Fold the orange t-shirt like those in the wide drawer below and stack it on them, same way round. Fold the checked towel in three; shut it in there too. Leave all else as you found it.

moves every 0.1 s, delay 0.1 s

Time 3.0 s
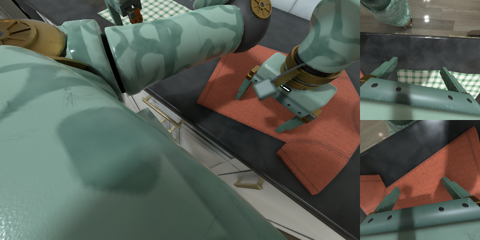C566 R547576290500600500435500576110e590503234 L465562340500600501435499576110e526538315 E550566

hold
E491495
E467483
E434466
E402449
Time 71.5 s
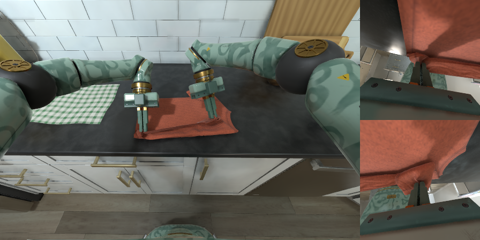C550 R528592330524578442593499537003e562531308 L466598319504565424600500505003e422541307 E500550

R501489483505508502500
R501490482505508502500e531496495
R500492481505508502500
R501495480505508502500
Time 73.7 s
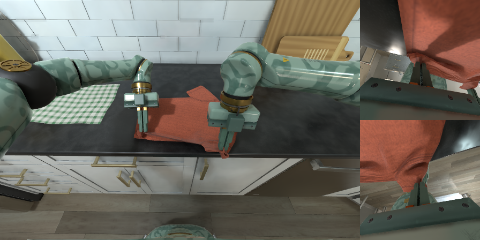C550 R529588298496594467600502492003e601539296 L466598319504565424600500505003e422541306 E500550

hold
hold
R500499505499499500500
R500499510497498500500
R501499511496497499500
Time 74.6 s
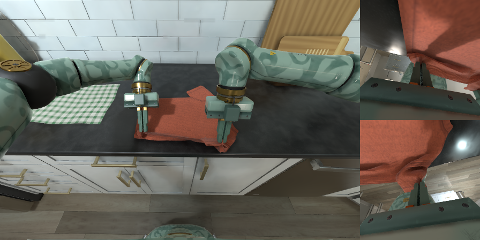C550 R529588305499592460600501498003e597537298 L466598319504565424600500505003e422541307 E500550

R500499511497497500500
R501499511497497500500
R501500511497497500500
R500501512496496499500
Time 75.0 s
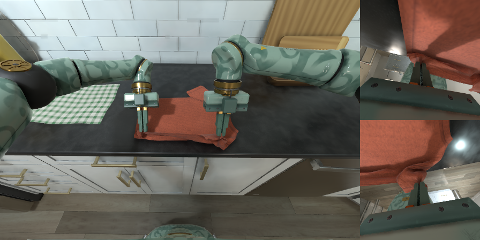C550 R530588311500589455600501503003e593535300 L466598319504565424600500505003e422541307 E500550

R500502513496494499500
R500503514496494499500
R501503514496494499500
R501502513496494499500
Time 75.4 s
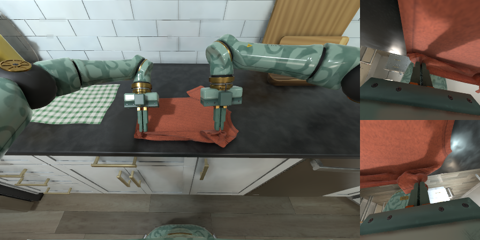C550 R530589317506586449599500512003e585533303 L466598319504565424600500505003e422541306 E500550

R500502513496494499500
R500503514496493499500
R500503514496493499500
R500504512497494499500
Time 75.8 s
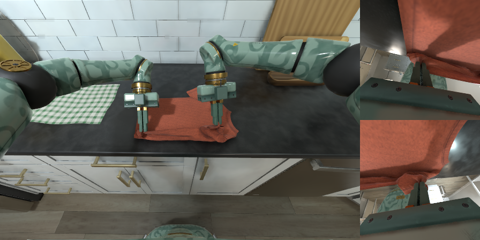C550 R530590323512582444598500522003e575531306 L466598319504565424600500505003e422541306 E500550

R500505512497494499500
R501505512497494499500
R500504512498494499500
R500505512498494499500
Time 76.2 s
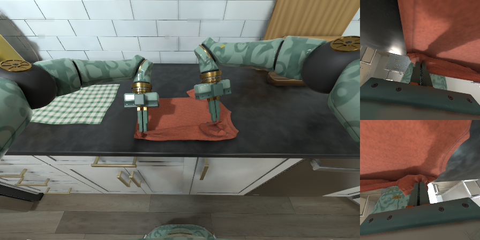C550 R530593329518579442595501530003e565531307 L466598319504565424600500505003e422541306 E500550

R500505512497495498500
R500505512497495498500
R500504511497494499500
R500502507
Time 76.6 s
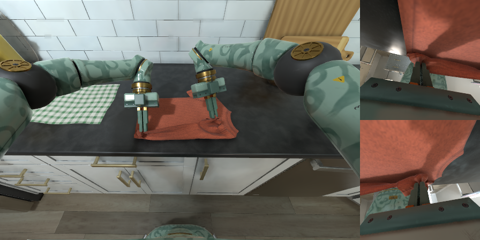C550 R530595334524576439593501538003e552534308 L466598319504565424600500505003e422541306 E500550

hold
R501500499
hold
hold
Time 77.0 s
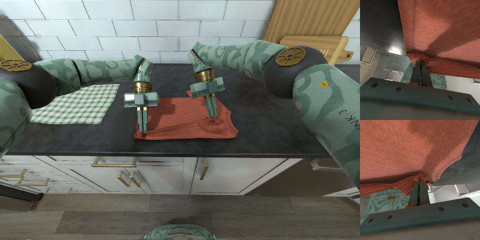C550 R530595335525576439592501539003e551535308 L466598319504565424600500505003e422541307 E500550

R500500504501500500510
R500501508502500501530
R500502510504499502500
R501502512506500502500
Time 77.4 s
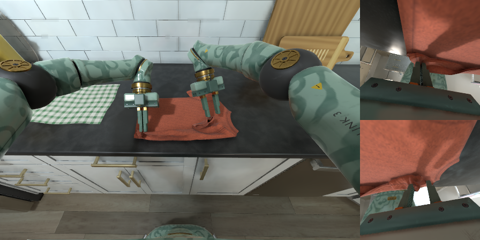C550 R530596339524579443592501539033e549536307 L466598319504565424600500505003e422541306 E500550

R502500512508501503500
R502498513509501503503
R501497513510501504500
R500497513510501504500
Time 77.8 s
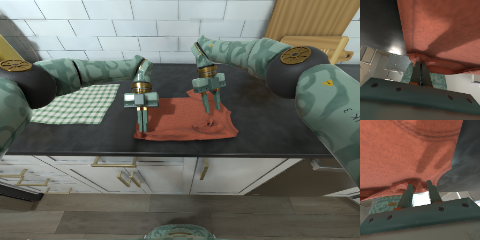C550 R530596344519586452593500537036e554534308 L466598319504565424600500505003e422541306 E500550

R500496513510501504500
R501497513510501504500
R501497513510502504500
R501497513510502504504
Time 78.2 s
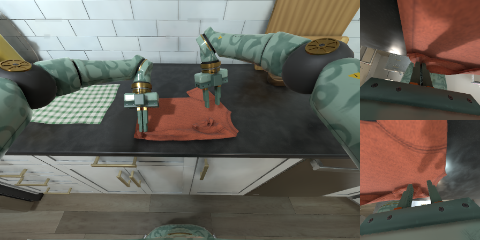C550 R531594350513593466593500536036e561532308 L466598319504565424600500505003e422541307 E500550

R501496513510501504500
R501496512509501504500
R501498507505501502500
hold
